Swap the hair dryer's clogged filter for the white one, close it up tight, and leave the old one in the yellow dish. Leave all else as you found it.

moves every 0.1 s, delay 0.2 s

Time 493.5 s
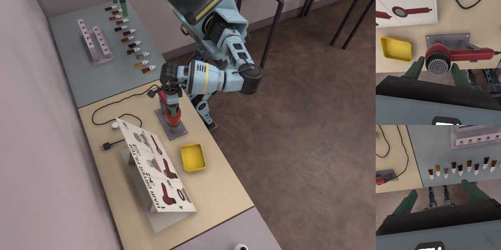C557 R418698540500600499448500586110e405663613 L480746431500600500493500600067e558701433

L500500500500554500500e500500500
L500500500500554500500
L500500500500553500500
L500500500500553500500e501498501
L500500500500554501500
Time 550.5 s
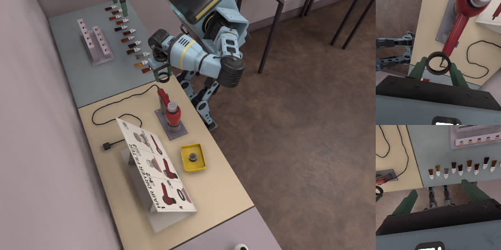C557 R418698540500600499448501586110e404663613 L470737466500600501419500442056e538690432

L514495450499484500500e523508501
L513499451499484500500
L511504457500484500500
L510508465500484499500
L507510477499487499500
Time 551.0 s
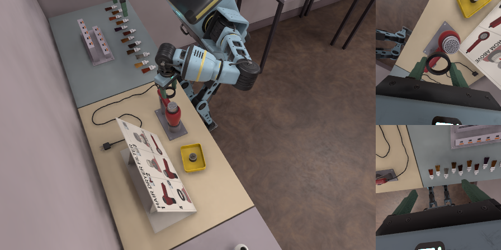C557 R418698540500600499448501586110e404663613 L478733440499600500440500420056e553695433

L503510487499492500500
L501507494499496500500
L500504498
L500503500
hold
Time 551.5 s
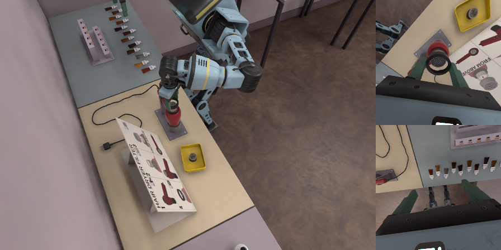C557 R418698540500600499448501586110e404663613 L480737431500600500454500411056e557698433

hold
hold
L500503501
L500506501500501500500
L501509500500508500500
L500511500500515500500
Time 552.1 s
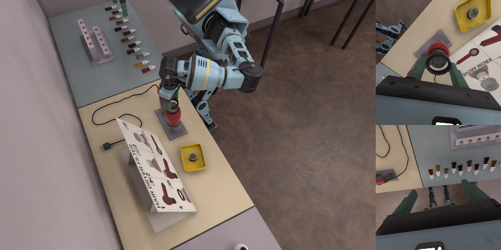C557 R418698540500600499448500586110e404663613 L480739431500600500454500411056e557698433

L500511500500518500500
L500510500501518500500
L500509500501518500500
L500508500500517501500
L500505501500511501500
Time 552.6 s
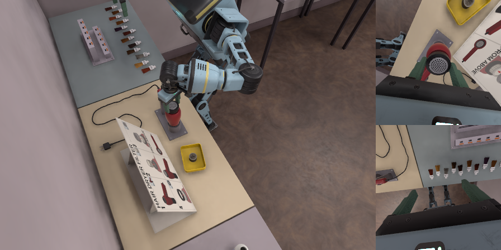C557 R418698540500600499448500586110e404663613 L480744431500600501431500428056e557700433

L500504500500504500500
hold
hold
L500504500500522500500e501497501
L500504500500544500500
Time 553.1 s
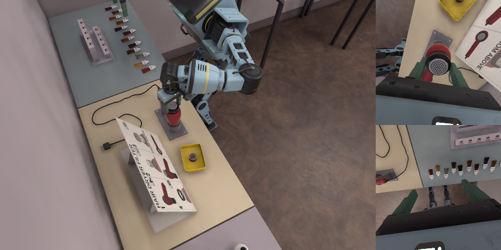C557 R418698540500600499448501586110e404663613 L480745431500600500422500438056e558701433

L500504500500552500500
L500504500500553500500
L500503500500554500500
L500503500500554500500e500501500
L500503500500553500500
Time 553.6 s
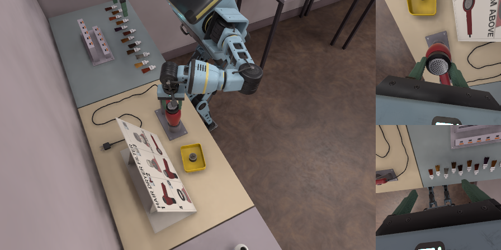C557 R418698540500600499448501586110e404663613 L480745431500600500401500514056e557701433

L500503500500553500500
L500503500500554500500e501498501
L500503500500554500500
L500502500500553500500
L500502500500553500500
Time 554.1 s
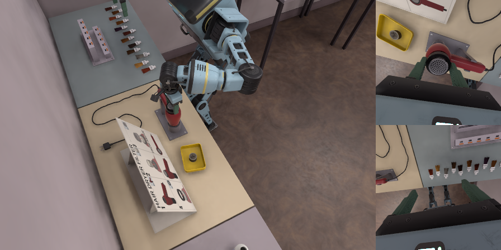C557 R418698540500600499448500586110e404663613 L480745431500600500459500591056e557701433

L500502500500553500500
L500502500500553500500
L500502500500553500500e501499501
L500502500500554500500
L500502500500554500500
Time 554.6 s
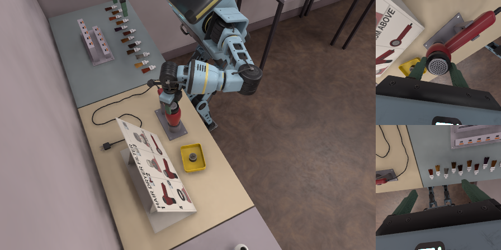C557 R418698540500600499448501586110e404663613 L480745431500600500554500584056e557702432

L500501500500553500500
L500501500500553500500
L500501500500554500500e500498501
L500501500500554500500
L500501500500553500500
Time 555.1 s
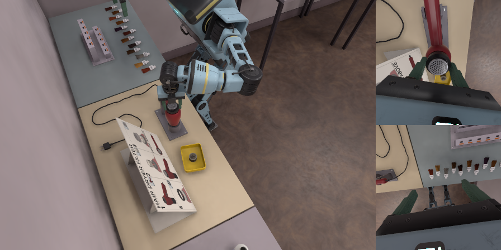C557 R418697540500600499448501586110e404663613 L480746431500600499600500500056e557702432

L500501500500553500500
L500501500500553500500
L500500500500553500500e501499501
L500500500500550500511
L500500500500532500500
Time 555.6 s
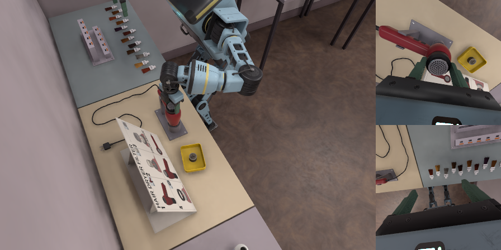C557 R418698540500600499448500586110e404663613 L480746431500600500554500416056e557702432

hold
hold
L500500500500496500500
L500500500500478500500
L500500500500459500500
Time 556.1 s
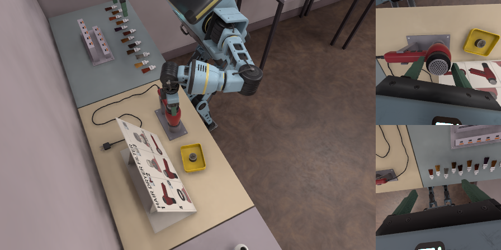C557 R418698540500600499448500586110e404663613 L480746431500600500520500402067e558702432

L500500500500450500500e499497501
L500500500500448500500
L500500500500447500500
L500501500500447500500
L500500500500448500500
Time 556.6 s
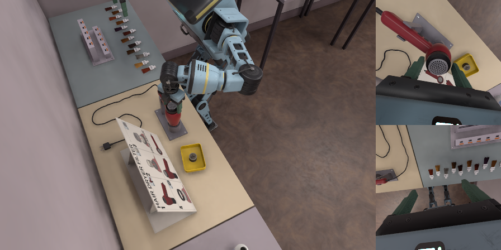C557 R418697540500600499448500586110e404663613 L480746431500600500584500446067e558702433

L500500500500448500500e500497501
L500500500500447500500
L500499500500448500500
L500500500500448500500
L500501500500448500500
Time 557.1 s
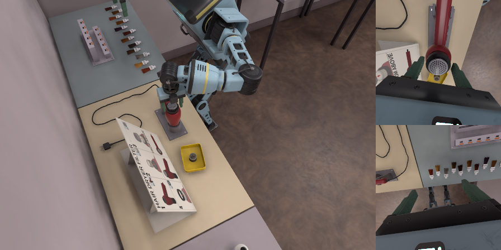C557 R418698540500600499448500586110e404663613 L480746431500600500592500540067e558701433

L500500500500447500500e500497501
L500500500500447500500
L499500500500448500500
L500500500500448500500
L500500500500448500500e501497501
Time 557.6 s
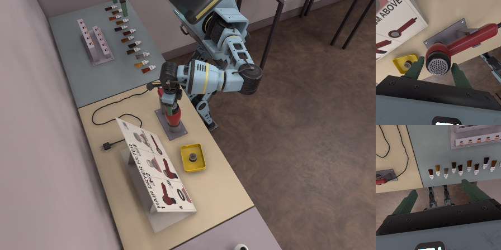C557 R418698540500600499448500586110e404663613 L480746431500600500517500598067e557701433

L500500500500448500500
L500500500500448500500
L500500500500448500500
L500500500500447500500
L500500500500451500500e501497501
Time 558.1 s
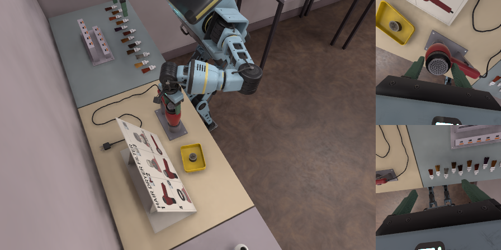C557 R418698540500600499448501586110e404663613 L480746431501600500428500569067e557701433

L500500500500470501500
L500499500500489501500
L500500500
L500501500500500500460
L500500500500501500460
